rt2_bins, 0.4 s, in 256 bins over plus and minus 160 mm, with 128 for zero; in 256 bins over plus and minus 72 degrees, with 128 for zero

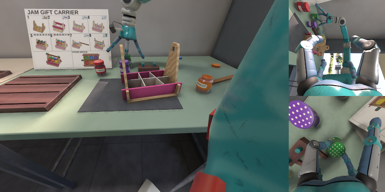R 551 -399 47, 13 15 -98, 74 -67 0, 37, tips 0 -24 123, 91 0 113, 0 26 122, -88 0 116. L 389 -19 215, 18 -98 -1, 70 12 70, 91, tips 0 53 123, 52 0 123, 0 -52 123, -53 0 123. Base. Head -49 38. Camera 134 -65 184, 52 -60 -61, -75 -66 0

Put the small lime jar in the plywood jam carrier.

0 98 130 157 128 128 126 211 128 128 128 124 128 131 128 128 128 130 128 130 128 128 128 128 128 128 70 128 128 128 128 128 128 128 128 128 128 128 128 128 128 128 128 128
